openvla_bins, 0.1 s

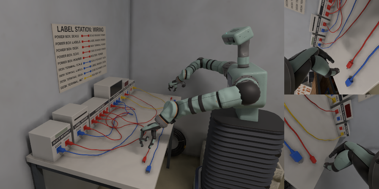R 259 -36 1582, 9 71 70, -96 -13 25, 11, tips 13 23 104, 13 56 106, 5 37 63. L 17 229 824, -16 98 -8, 96 13 -26, 11, tips 13 -23 104, 13 -57 105, 5 -37 62. Base. Camera 574, 4 -94 -34

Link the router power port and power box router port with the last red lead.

127 139 132 128 128 128 36 128 128 128 128 128 128 128 128 128 126 139 132 128 128 128 36 128 128 128 128 128 128 128 128 128 128 128 128
